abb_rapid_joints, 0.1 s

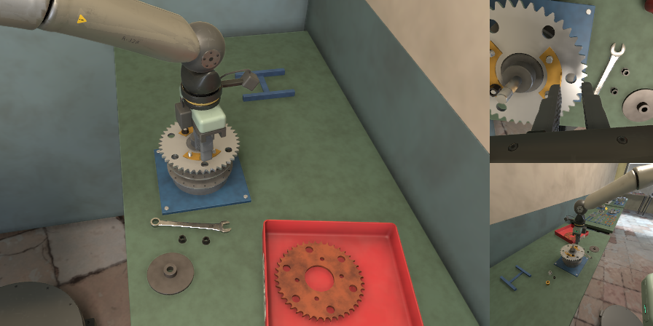R joints 35 37 42 96 -29 58 6, 575 -43 147, 0 0 -100, 19 -98 0, 22. Torso joints 536. Camera 487 -669 777, 18 66 -73, 97 -22 4
MoveAbsJ [34.6,37.1,42.2,96.1,-28.6,58.1,6.3], vmax, fine, tool0;
g_MoveTo 22.0;
Set_torso [535.9];

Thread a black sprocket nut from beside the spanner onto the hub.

MoveAbsJ [40.7,39.0,47.3,96.2,-32.6,59.4,-13.7], vmax, fine, tool0;
g_MoveTo 22.3;
